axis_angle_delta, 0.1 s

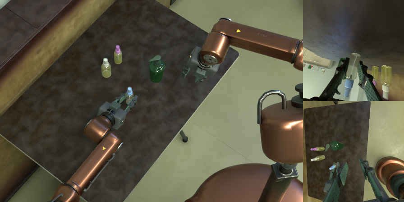R 612 79 1030, 21 12 -97, -44 -87 -20, 40. L 675 295 787, 68 -53 -50, 61 79 0, 28. Camera -237 411 2587, 44 -10 -89, -14 -99 4

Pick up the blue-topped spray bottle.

right position: 0.2 0.2 0.0; rotation: 0.33 0.15 -0.93 2.2
left position: 0.1 -0.2 1.5; rotation: 0.61 -0.53 -0.58 0.4; gripper: 0.0
